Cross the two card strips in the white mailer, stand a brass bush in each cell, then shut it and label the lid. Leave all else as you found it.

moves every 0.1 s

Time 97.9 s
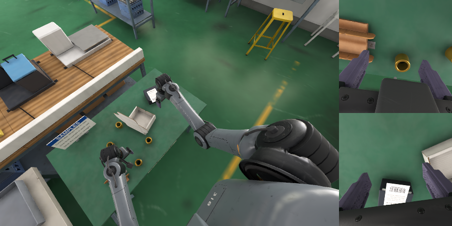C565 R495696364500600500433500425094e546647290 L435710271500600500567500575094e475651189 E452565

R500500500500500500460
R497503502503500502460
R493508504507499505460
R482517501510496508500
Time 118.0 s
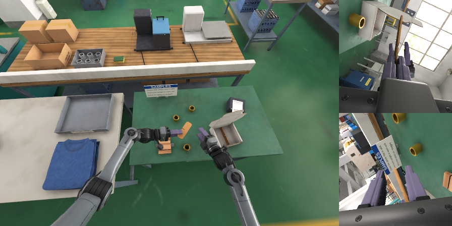C563 R546687313463540584493589454036e582649180 L523687312598513516508404526006e434648236 E500563

R483490496509487498500 L508493503487493493500
R492495499 L503497501494497497500
R498499501501498500500 L501498500498499499500
hold
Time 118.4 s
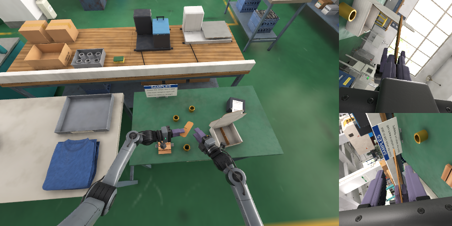C563 R542684312454534582500592461036e585649182 L525684312598508520500408539006e437650233 E500563

hold
hold
R500500500
R499502503501501501500
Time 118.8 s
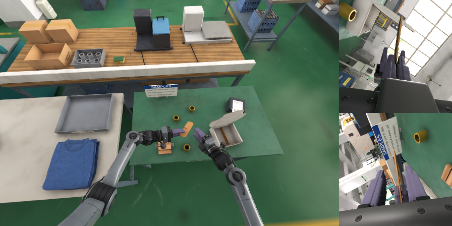C563 R542684312454534582500592461036e585649182 L525684312597509521500408539006e437650233 E500563

R497505508502501503500
R494508513502501504500
R491508518
R490507519
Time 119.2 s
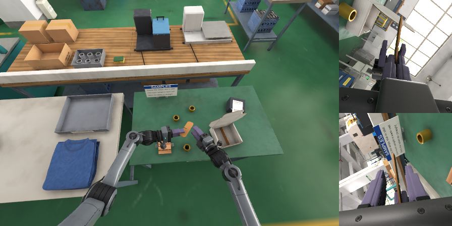C563 R539688318453530583496593464036e582651187 L525684312597509521500408539006e437650233 E500563

R491506518
R494504512500500500464
R497502505
hold
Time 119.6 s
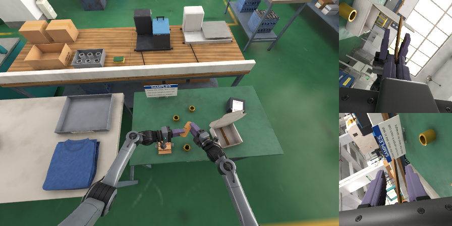C563 R536689323453530583496593464036e580652192 L525684312597509521500408539006e437650233 E500563

hold
hold
hold
hold
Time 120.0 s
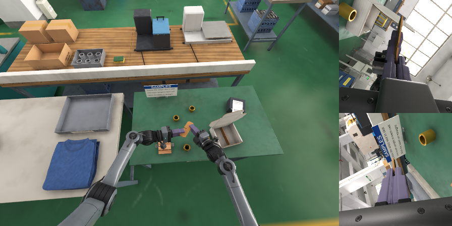C563 R536689323453530583496593464002e580652192 L525684312597509521500408539006e437650233 E500563

hold
L500500500500500500524
hold
hold
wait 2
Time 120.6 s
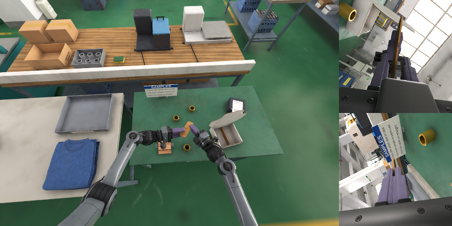C563 R536689323453530583496593464002e580652192 L525684312597509521500408539030e437650233 E500563

hold
R505500498498501499500 L499500500
R512501493496501497500 L497500500
R525507491492503492500 L492500498
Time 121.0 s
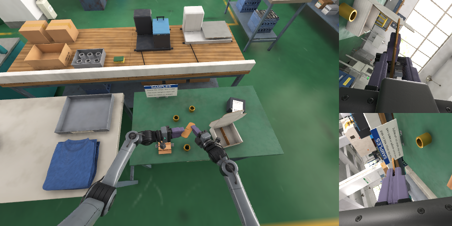C563 R539690322455534583497592461002e582652191 L524684312597509521500408539030e436650233 E500563

R542515493485506485500e513496496 L487499497
R554521497479508480500e516497505 L483499497500500500540
R561525499476510476500e518498516 L480499499501499500500
R566524500475510474500e519497525 L477501501502497501500
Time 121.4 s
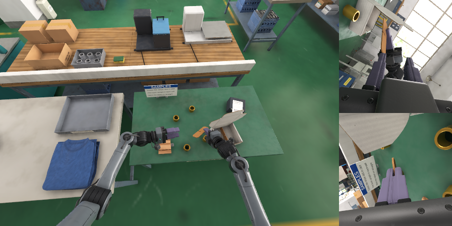C563 R565699320483570569518571432002e589650193 L516684311597509522500407538042e432650230 E500563

R567522500475509473500e520496533 L473504505503495502500
R568520502475509473500e521494541 L472505507503495503500
R568517504475509472500e524490547 L472505508503494503500
R566514504476509473500 L476505508503495503500
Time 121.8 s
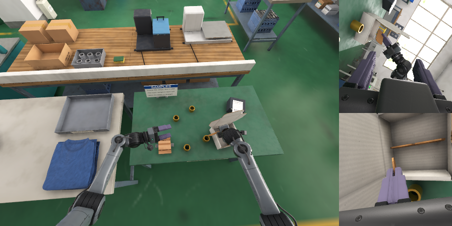C563 R595708321524589538529531409002e598647209 L504686314594512531501406534070e426651226 E500563

R562511504478508475500 L482504505502496502500
R551507504482506479500 L487502504502497502500
R534504502488504486500 L490502503501498502500
R518503501494502492500 L492502502501498501500
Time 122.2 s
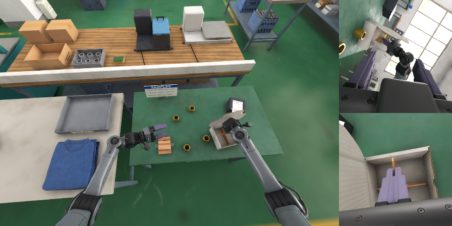C563 R613710322549586515526503403002e605641228 L499687316593514534502405532070e424651224 E500563

hold
R501500500
R500500500500500500500
hold
R499505500
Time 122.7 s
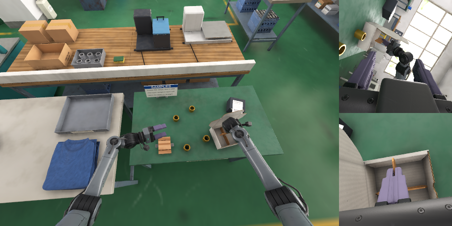C563 R615711322552584514525500403002e605640230 L498688316593514536502405531070e423651223 E500563

R499513500
R499518500
R500520500
R500519500
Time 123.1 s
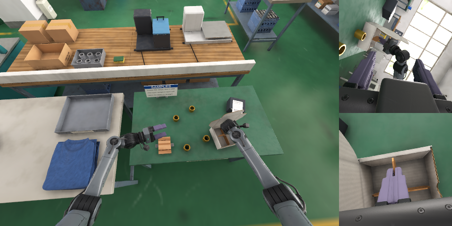C563 R615718322552584514525500403002e604640232 L498688316593514535502405531070e423651223 E500563

R500517500500499500500
R500514500
R500512500
R500511500
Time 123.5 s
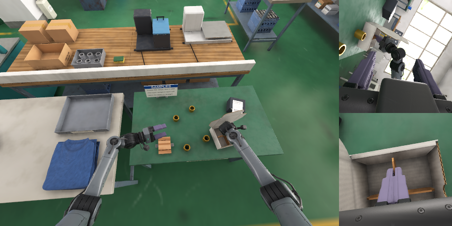C563 R615725322552584514526500403002e602640234 L498688316593514535502405531070e423651223 E500563

R500512500
R500512500
R499511500
R500507500500500500514
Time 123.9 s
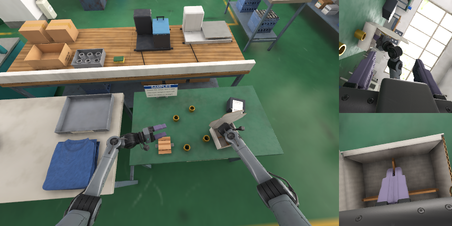C563 R615729322552584514526500403002e600640236 L498688316593514535502405531070e423651223 E500563

R500503500
hold
hold
hold
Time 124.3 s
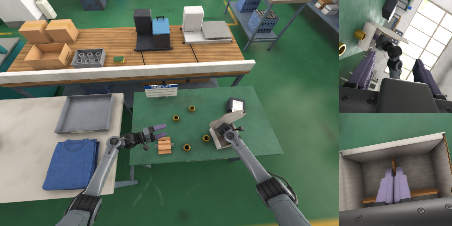C563 R615730322552584514526500403013e600640236 L498688316593514535502405531070e423651223 E500563

hold
hold
hold
hold
R500493500
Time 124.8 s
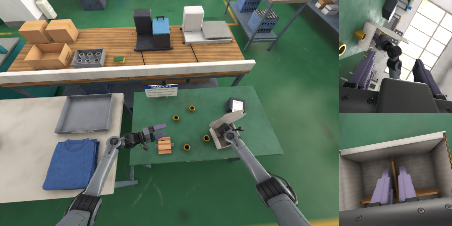C563 R615731322552584514526500403016e600640237 L498688316593514535502405531070e423651223 E500563

R500485500
R501478500
R500473500
R500476500
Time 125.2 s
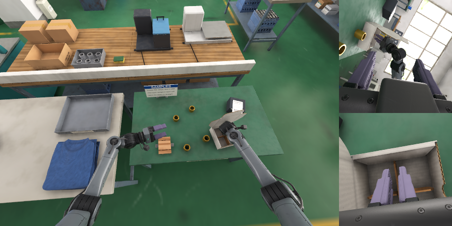C563 R615721322552584514526500403016e603640233 L498688316593514535502405531070e423651223 E500563

R501483500
R500491500
hold
hold
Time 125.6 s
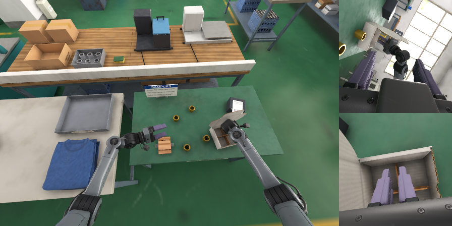C563 R615717322552584514526500403016e605639231 L498688316593514535502405531070e423651223 E500563

hold
B500498499
B501490489
B502475472
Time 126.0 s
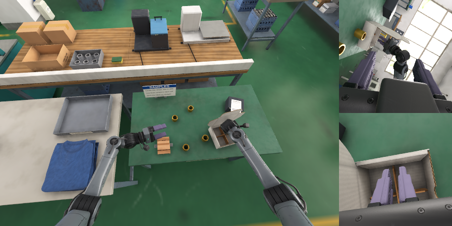C563 R614717322552585514526500403016e603639232 L497688316592514535502405531070e422651222 E500563

B502461456
B502453447
B502455449
B502464460
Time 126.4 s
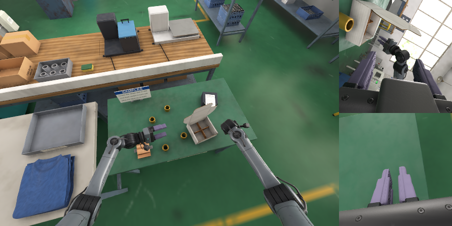C563 R616716322552584514526500403016e604639231 L498687316593513535502405531070e423651223 E500563

B502480477
B502491488
B506487482
B513473466
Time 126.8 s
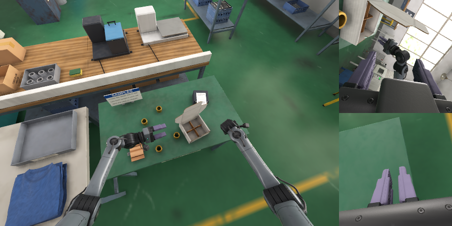C564 R613717322551585514526500403016e605639232 L496688316592514536503405531070e424651223 E500563

B518461453
B519456448
B517461453
B512472466
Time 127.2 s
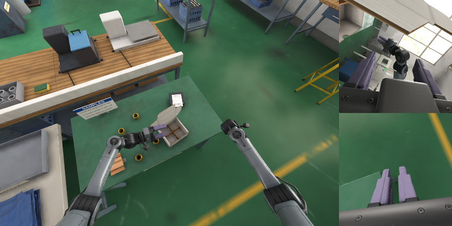C563 R616716322552584514526500403016e602639232 L498687316593513535502405531070e421651221 E500563

B506488484
hold
hold
hold
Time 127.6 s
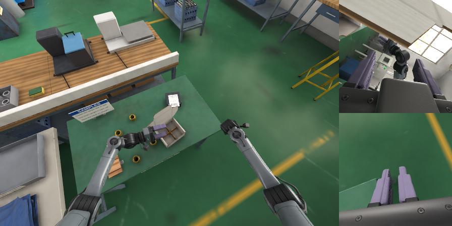C563 R614717322552585514526500403016e605640231 L497688316592514536502405531070e424651223 E500563

hold
hold
hold
L496504497499497504500
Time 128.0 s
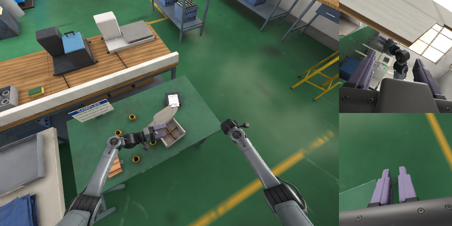C563 R615717322552584514526500403016e605639231 L497688316592514536503405531070e423651223 E500563

L492508494498494508500
L485514488496489515500
L478519484493484521500
L472522480491482524500
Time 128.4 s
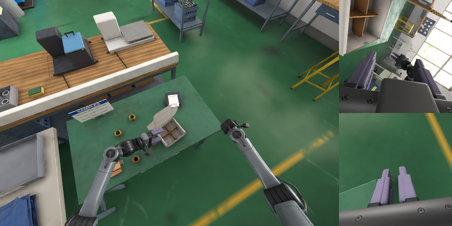C563 R615717322552584514526500403016e605639231 L491694311580536548517409539070e423653207 E500563

L469522479490481525500
L466522478488482526500
L465523475485484525500
L462523473482486524500
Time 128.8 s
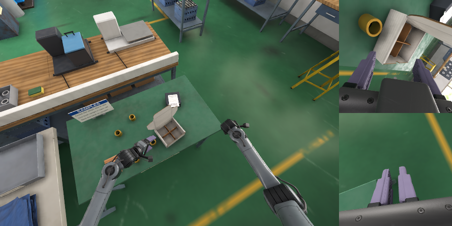C563 R615717322552584514526500403016e605639232 L476703301545570555535429561070e423651189 E500563

L461523471479487523500
L460522470476488520500
L460520469474490518500
L462517471474492516500
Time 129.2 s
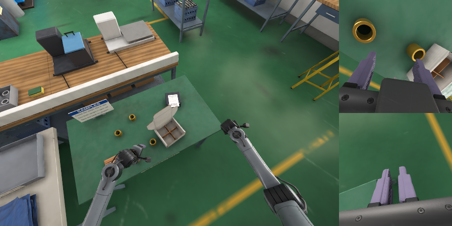C563 R615717322552584514526500403016e605639231 L456713286508596526538473588070e426651187 E500563

L466515474476493513500
L476511481482495509500
L485506488488497506500
L493503495494499503500
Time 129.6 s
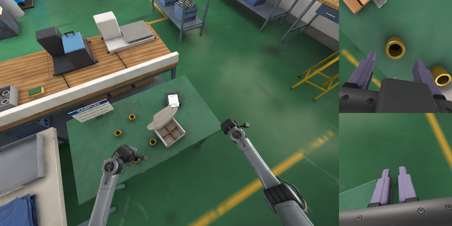C563 R615717322552584514526500403016e605639231 L447717278495600503533499594070e435653190 E500563

hold
hold
hold
L499507501500500500492
L499515501
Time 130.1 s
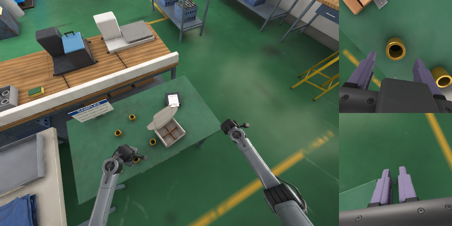C563 R615717322552584514526500403016e605639231 L446719279495600502533500594070e434653191 E500563

L499519501
L500521501
L500519500
L500515500500500500460
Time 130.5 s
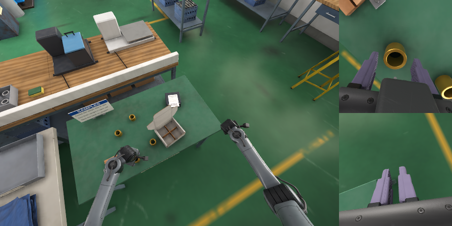C563 R615717322552584514526500403016e605639231 L446727279495600502533500594062e428653194 E500563

L500509500500500500460
L500503500500500500460
L500501500500500500490
L500499500500500500490
L500490500500500500490
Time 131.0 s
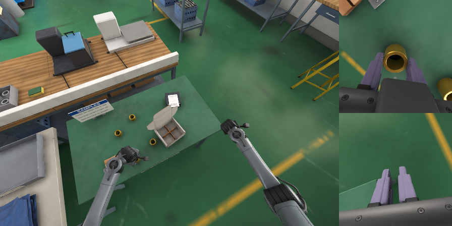C563 R615717322552584514526500403016e605639232 L446729279495600502533500594044e428653195 E500563

L501478501
L506468504500502499500
L513463509500504499500
L529472519501510499500
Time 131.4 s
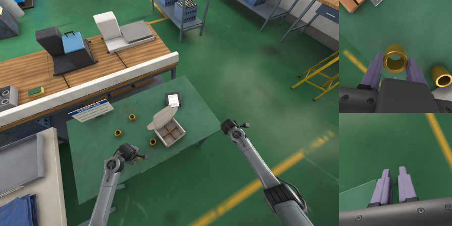C563 R615717322552584514526500403016e605639232 L449717280496600502536500593044e436654193 E500563

L544484529501515499500
L553491534501517499500
L556493536501518498500
L557493536500517499500
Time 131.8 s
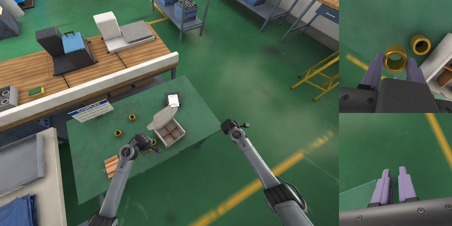C563 R615717322552584514526500403016e605639231 L471712294498600504558498581044e442655210 E500563

L557492535500516500500
L556491534500515501500
L551491532500514501500
L539492524500510501500
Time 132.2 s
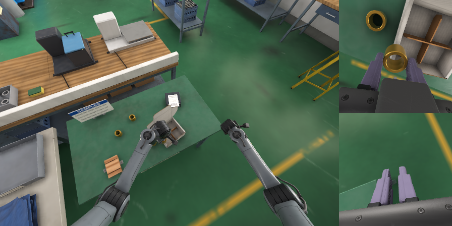C563 R615717322552584514526500403016e605639231 L495709309497600504576500565044e451650232 E500563

L525495515500506501500e512488527
L511498507
L502498502500501500500
L500499500
